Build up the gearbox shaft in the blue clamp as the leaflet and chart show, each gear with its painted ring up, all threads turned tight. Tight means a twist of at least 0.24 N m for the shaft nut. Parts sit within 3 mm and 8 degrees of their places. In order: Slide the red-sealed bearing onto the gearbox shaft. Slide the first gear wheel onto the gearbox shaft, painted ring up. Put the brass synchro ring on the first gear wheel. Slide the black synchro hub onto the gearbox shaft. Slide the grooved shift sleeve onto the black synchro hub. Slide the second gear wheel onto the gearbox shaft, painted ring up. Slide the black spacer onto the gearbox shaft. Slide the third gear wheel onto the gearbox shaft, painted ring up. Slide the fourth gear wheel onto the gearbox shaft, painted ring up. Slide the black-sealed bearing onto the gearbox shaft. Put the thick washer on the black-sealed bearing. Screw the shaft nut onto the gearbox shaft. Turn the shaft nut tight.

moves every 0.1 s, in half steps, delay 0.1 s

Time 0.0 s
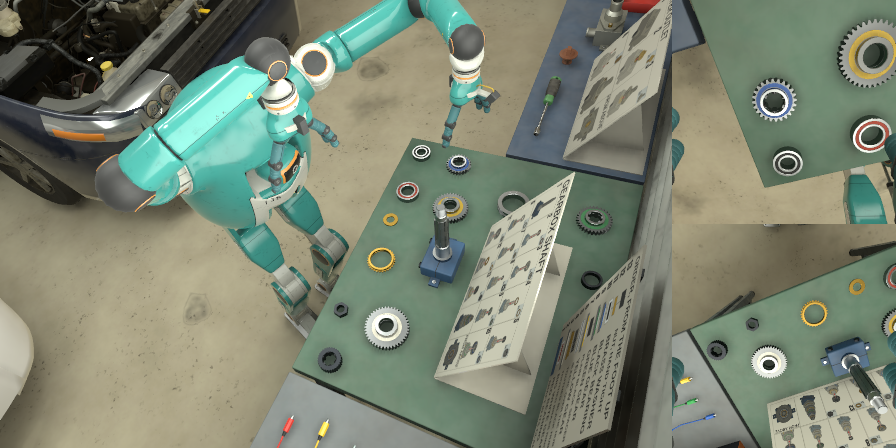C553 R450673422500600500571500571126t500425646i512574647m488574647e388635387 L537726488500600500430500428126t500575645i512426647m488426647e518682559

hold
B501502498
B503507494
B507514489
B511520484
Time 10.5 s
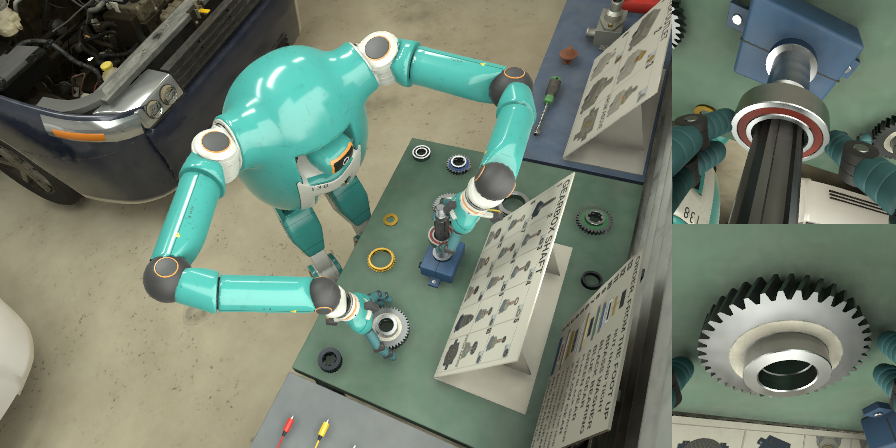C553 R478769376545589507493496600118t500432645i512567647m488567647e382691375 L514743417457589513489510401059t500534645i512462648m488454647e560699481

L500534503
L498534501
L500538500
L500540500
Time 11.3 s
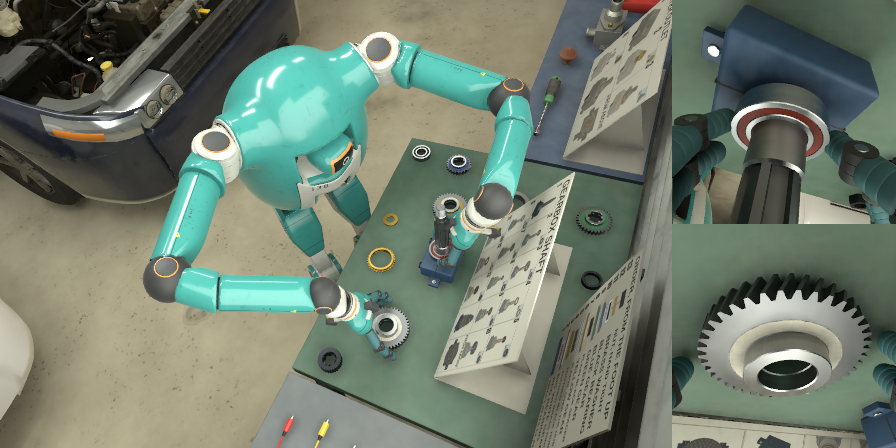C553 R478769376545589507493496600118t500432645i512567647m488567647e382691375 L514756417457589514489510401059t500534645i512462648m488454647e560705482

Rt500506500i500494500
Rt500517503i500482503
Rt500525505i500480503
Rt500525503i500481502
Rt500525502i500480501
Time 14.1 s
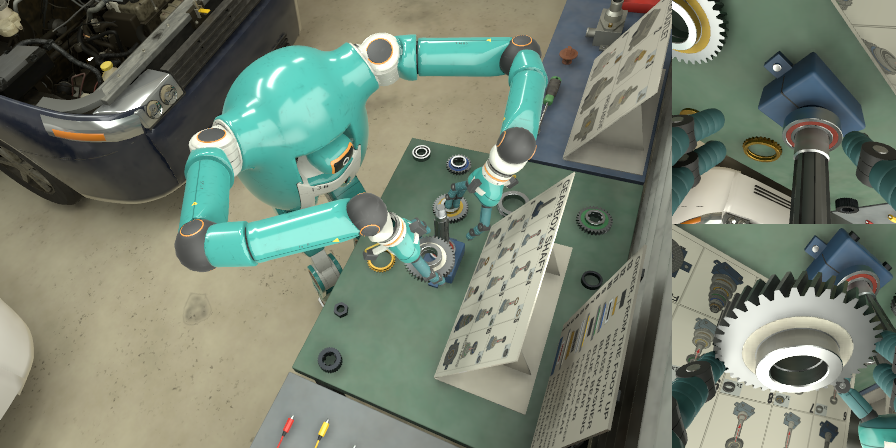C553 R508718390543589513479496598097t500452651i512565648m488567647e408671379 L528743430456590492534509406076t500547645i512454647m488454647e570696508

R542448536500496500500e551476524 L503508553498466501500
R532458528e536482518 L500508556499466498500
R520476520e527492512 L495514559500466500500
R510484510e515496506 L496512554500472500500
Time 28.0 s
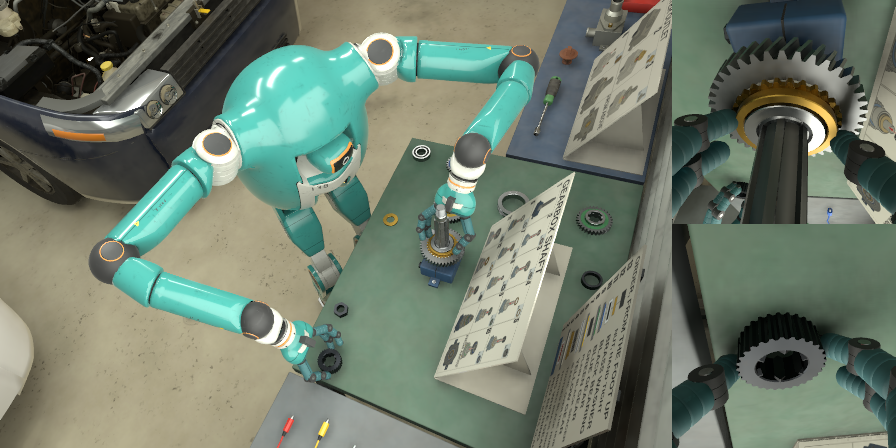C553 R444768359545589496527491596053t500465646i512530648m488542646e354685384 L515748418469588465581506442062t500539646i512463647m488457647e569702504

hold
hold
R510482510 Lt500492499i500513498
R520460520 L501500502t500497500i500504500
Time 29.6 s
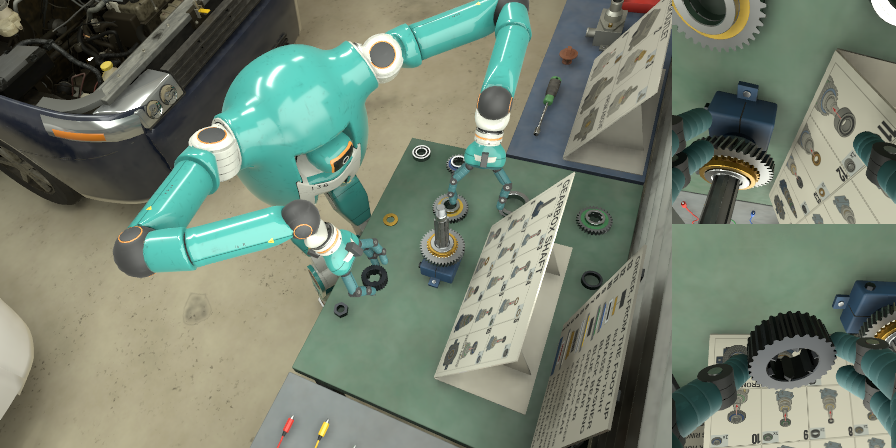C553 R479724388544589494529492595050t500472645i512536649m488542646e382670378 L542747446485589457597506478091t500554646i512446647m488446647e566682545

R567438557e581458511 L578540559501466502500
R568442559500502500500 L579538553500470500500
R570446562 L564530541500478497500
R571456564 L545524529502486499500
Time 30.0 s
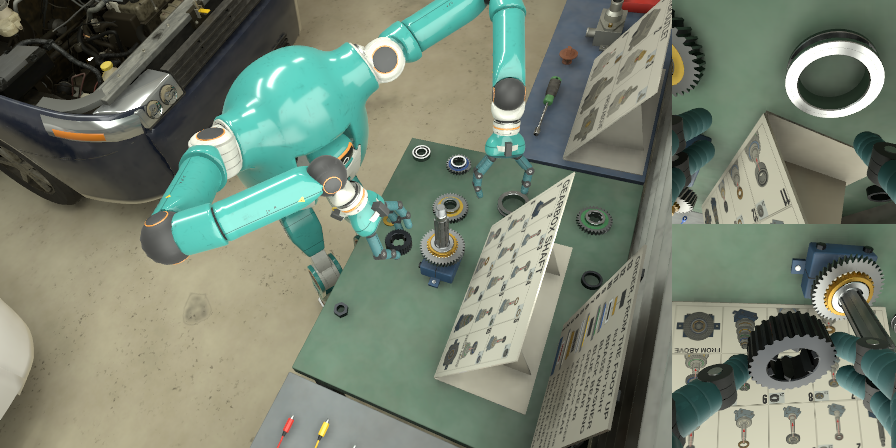C553 R494711401544589493530492595050t500472645i512536649m488542646e401662381 L559755457495589455600507502091t500554646i512446647m488446647e561675554

R574472564e587476529 L525512516500492500500
R574490564e588482533
R559506553e569492528
R541512537
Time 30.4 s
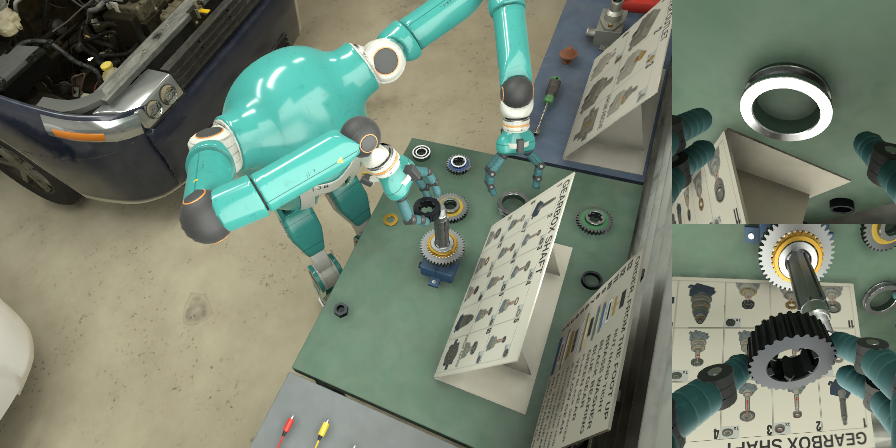C553 R511706414544590494530492595050t500472645i512536649m488542646e419658387 L564757460497589455600506507091t500554646i512446647m488446647e560674555

R518512517
R506500505
hold
hold
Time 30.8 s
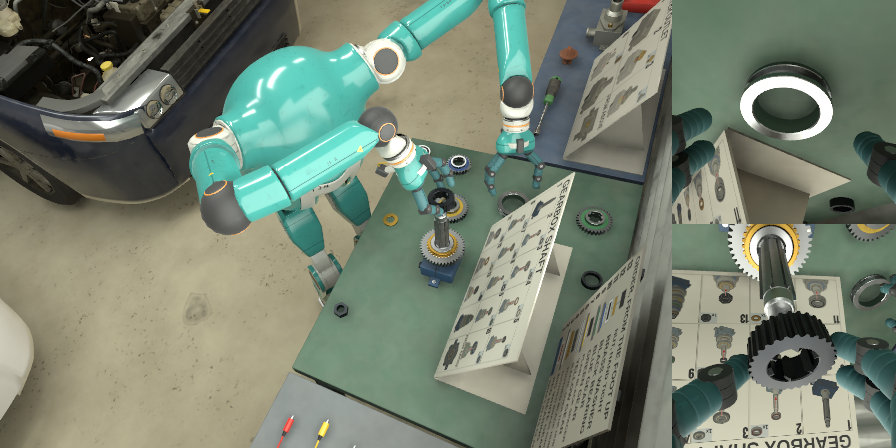C553 R515708417544589493530492595050t500472645i512536649m488542646e422659388 L564757460497589455600506507091t500554646i512446647m488446647e560674555

R499502498503500500500 L500504500
R496516495508498501500 L501520492
R496532491513496500500 L502538483
R497546492512496499500 L501544479
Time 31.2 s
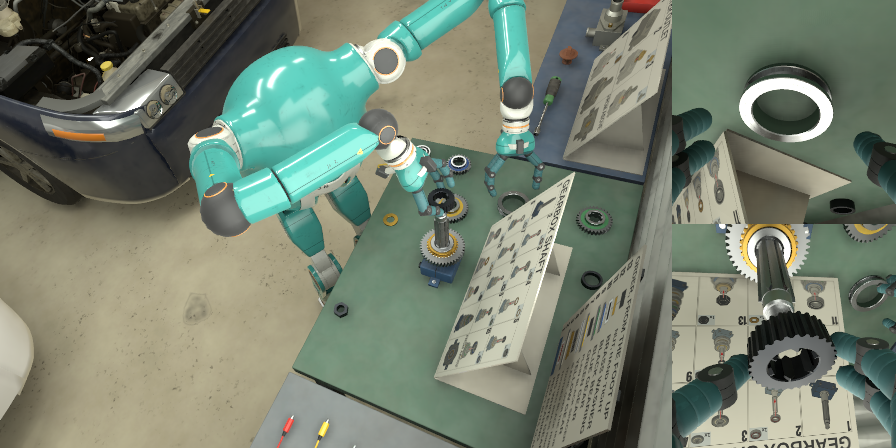C553 R514709417544590496530489595050t500472645i512536649m488542646e421661387 L564759459497589455600506507091t500554646i512446647m488446647e561676554

R500550497 L503540480
R500540500 L502530486
R498530501 L498518491
R498530501 L499508496
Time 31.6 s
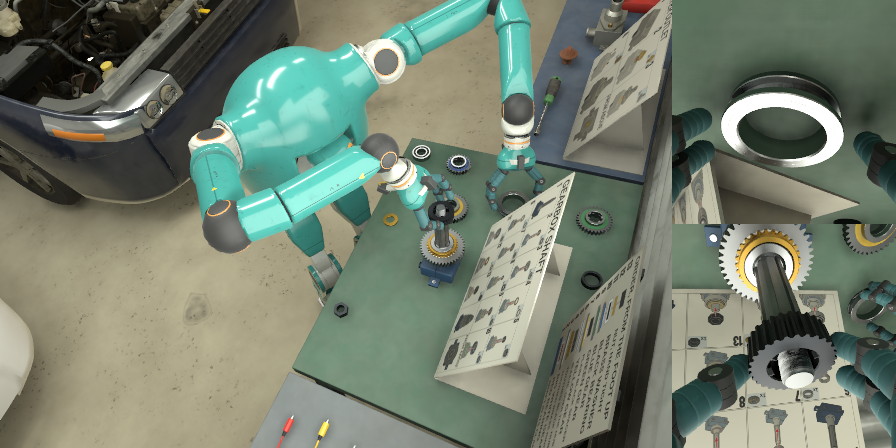C553 R514719416545589501528484595050t500472645i512536649m488542646e420667384 L564767455497589455600507507091t500554646i512446647m488446647e565684550

R500540500
R500552500
R500560500
R500564500
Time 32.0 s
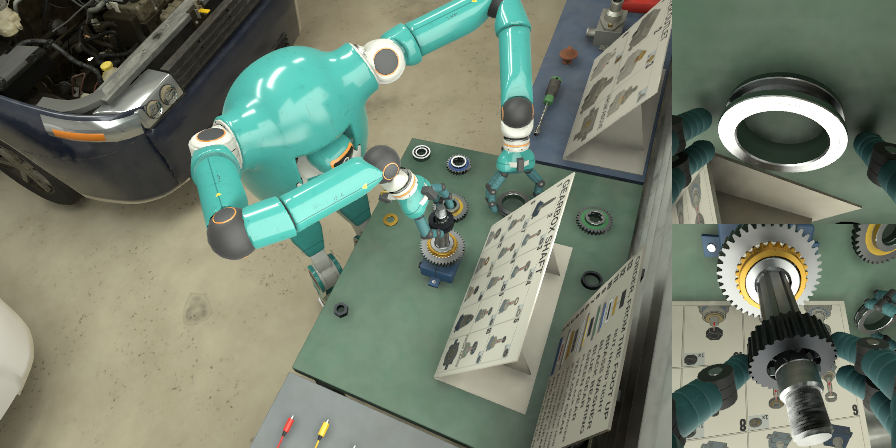C553 R514728416545589501528485595050t500472645i512537649m488542646e421672383 L564768455498589455600506507091t500554645i512446647m488446647e565685549

R500562500
R498554501
R498542501
R500528500
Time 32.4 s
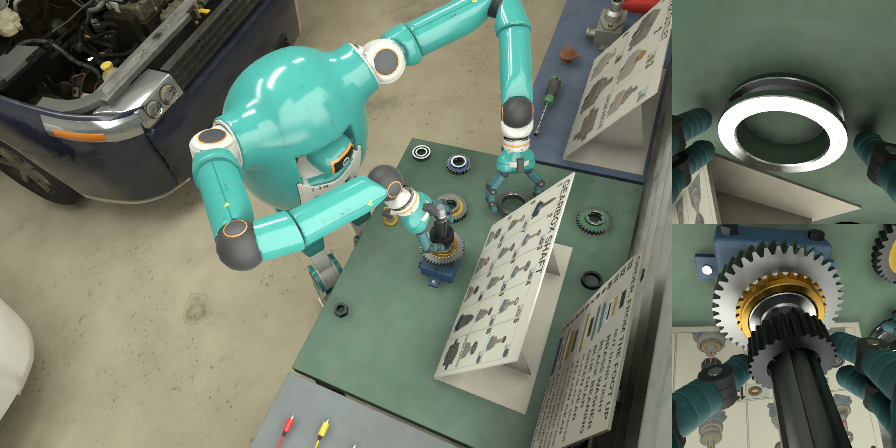C553 R514742416545589501528485595050t500472645i512537649m488542646e422680381 L564768455498589455600506507091t500554645i512446647m488446647e565685549

R500518500
hold
hold
Lt500499500i500509500
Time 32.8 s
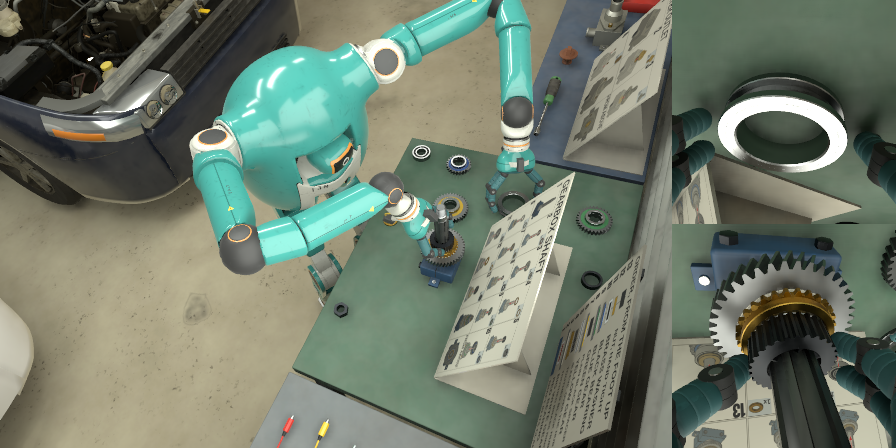C553 R514746416545589501528485595050t500472645i512537649m488542646e423682381 L564768455498589455600506507091t500554645i512446647m488446647e565685549

Lt500494500i500519500
Lt500484500i500519500
Li500515500
Li500517499
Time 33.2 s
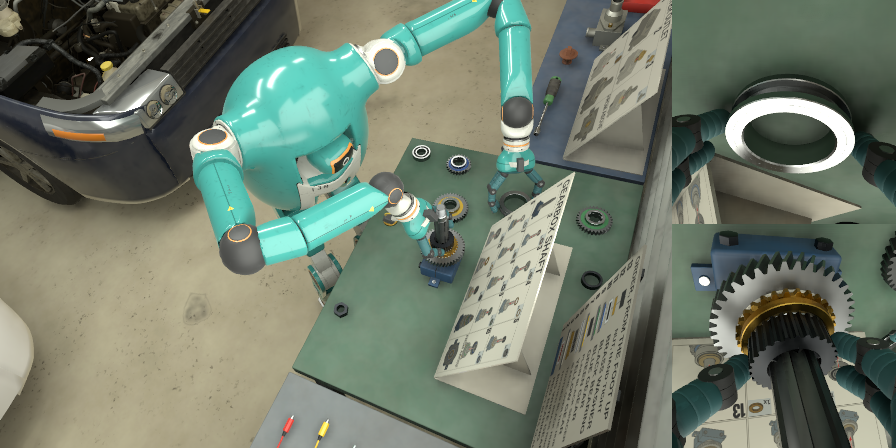C553 R514746416545589501528485595050t500472645i512537649m488542646e423682381 L564768455498589455600506507078t500548646i512460647m488446647e565685549

Li500518497
hold
Lt500490499i500517497
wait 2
Rt500498501i500490499 L496478498
Rt500501500i500500501 L492452496502502499500
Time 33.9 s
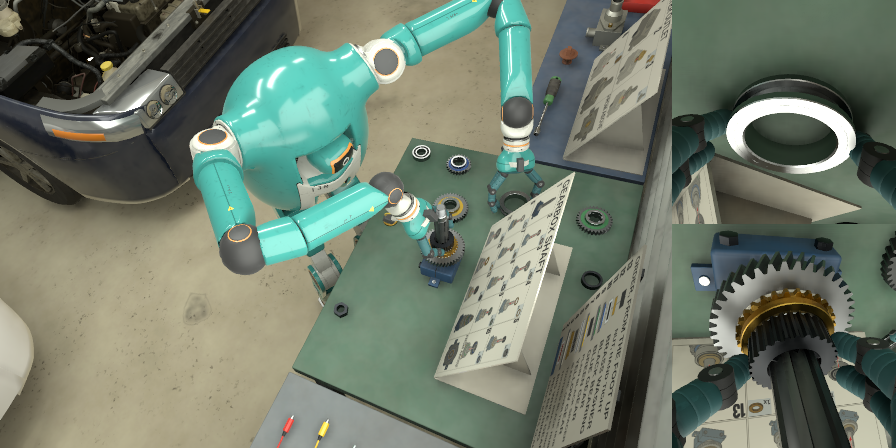C553 R514746416545589501528485595050t500472645i512537649m488542646e423682381 L564768455497589455600506507077t500548645i512461647m488446647e565684550

R497500500t500499500i500502500m500502500 L482422486500508500500
R494498499t500499499i500503500m500503500 L469404479500512500500
R484486505500496500500t500497499i500504499m500505500 L458400472500514500500
R467470510500492500500t500487500i500507498m500508500 L452406466500516500500
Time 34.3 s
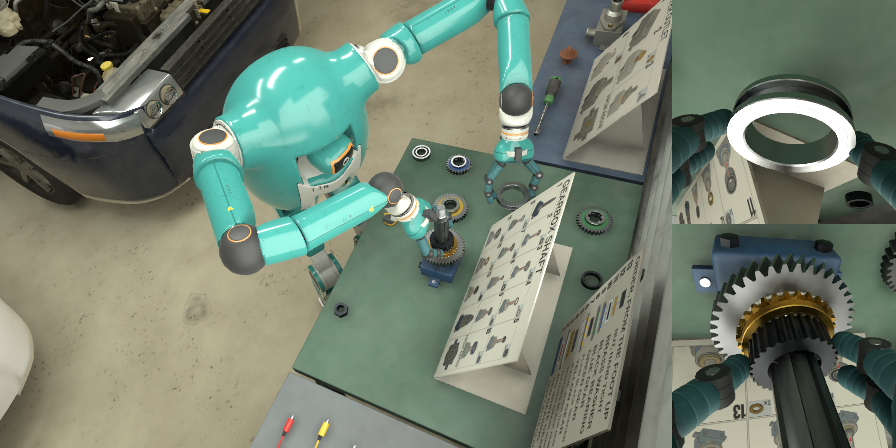C553 R513745416545589501528485595054t500470645i512539650m488544646e421681381 L559751452495589455600506501077t500548645i512461647m488446647e564679550

R448460515500482500500t500486501i500507498m500508500 L450410465500518500500
R436456519498472501500t500488501i500504498m500504500 L449410463500520500500
R435458520498466501500m500499500e443472488 L448410462500520500500e519510453
R441462518500464500500i500499499m500496500 L450410460500520500500e519510443
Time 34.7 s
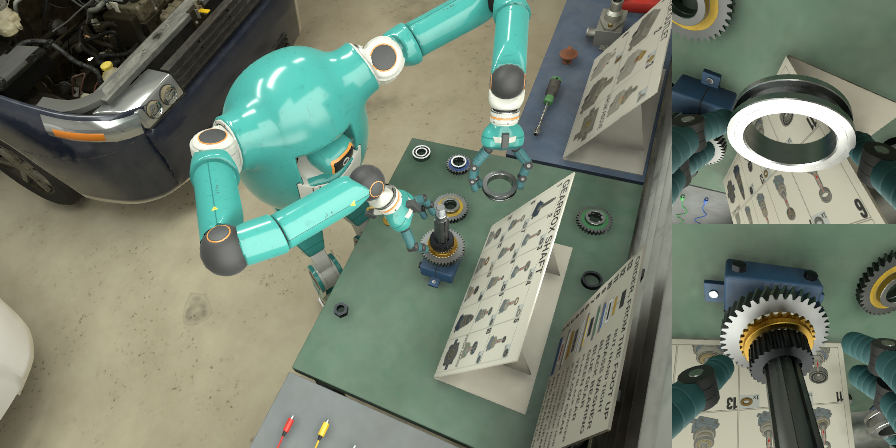C553 R503738420544589506516485598074t500457646i512545648m488551646e414678379 L549734446490589456599506489077t500548645i512461647m488446647e566680545

R445464514499464498500m500494500 L450412458500520500500e519510433
R446468511497464500500 L449416456500520500500
R449468512498464501500 L446418453500520500500
R449470512500466500500 L443424448500518500500
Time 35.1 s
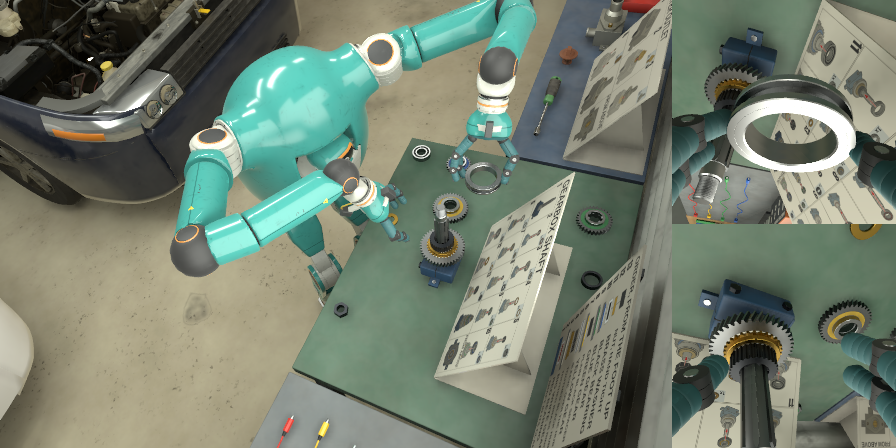C553 R490729424541589518486487598073t500455646i512544647m488546646e400674377 L536713436483590459596506473077t500548645i512461647m488446647e570682525

R447472510500466500500 L435440441498518501500
R449472509500464500500 L427462438498516501500
R450472508497464500500 L432490444500512500500
R452472506497464500500e464490502 L443514455500510500500
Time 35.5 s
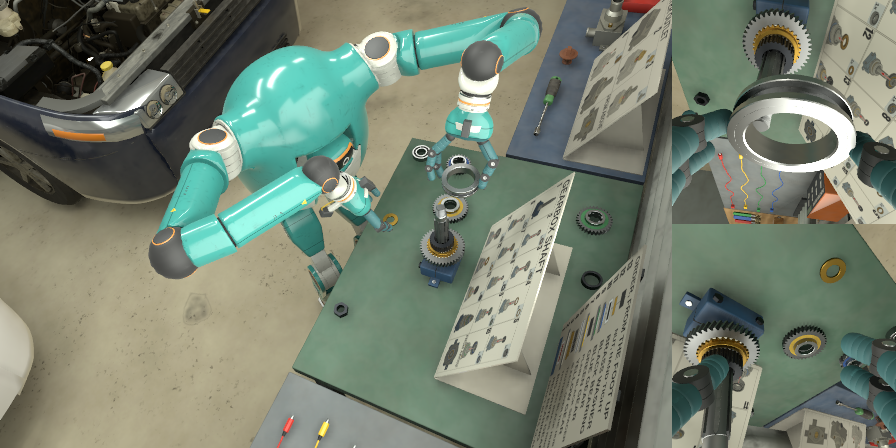C553 R480724426536589526464488592072t500455646i512544647m488545646e392673377 L523702425478589461592506462077t500548645i512461647m488446647e569682508

R449474506500464500500 L461538472498508501500
R448472507500464500500 L478554484498504501500
R446474506499466498500 L491566494500502500500
R446472501499466498500 L497568500
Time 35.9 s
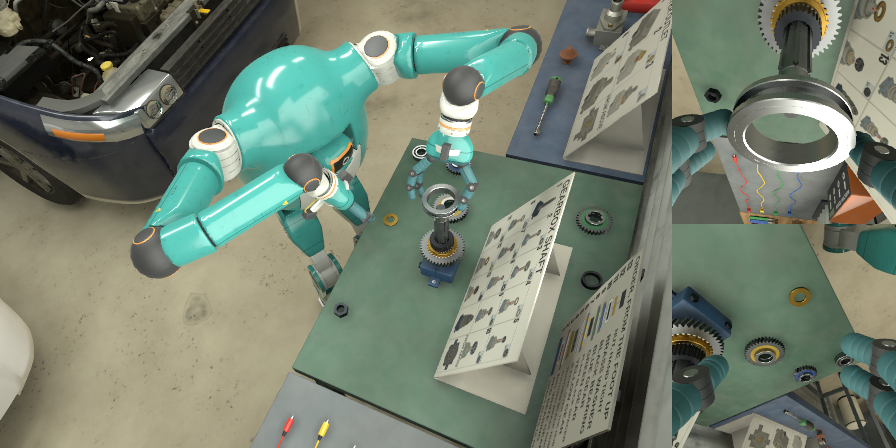C553 R468718428529590534441489580072t500455646i512544647m488545646e384672377 L514709418476589462590506457077t500548645i512461647m488446647e567685498

R443472498500464500500 L500570503
R439472496500464500500 L501570502
R432472494499466498500e451496512 L500570500
R428472492499466498500e447490516 L500568500e503528510
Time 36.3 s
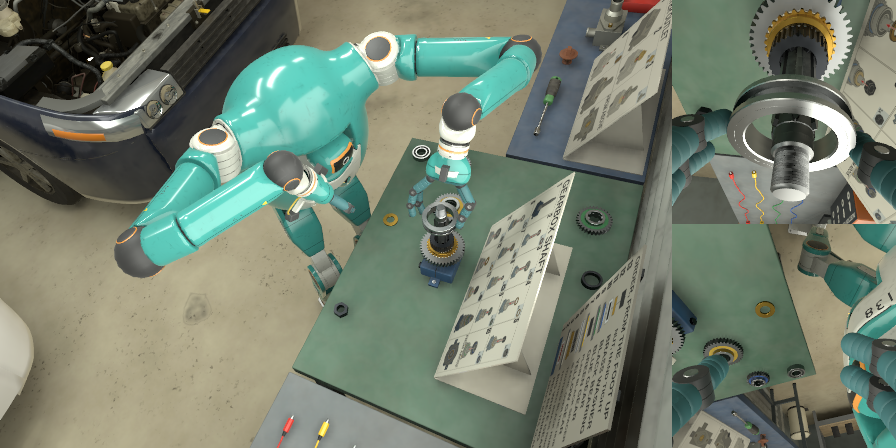C553 R456711429520589540422490562072t500455646i512544647m488545646e376672379 L513725418476589462590506456077t500548645i512461647m488446647e568693500

R440474493500472500500 L500560503
R456480496500482500500 L500546503
R476490498500490500500 L498528501
L500508500
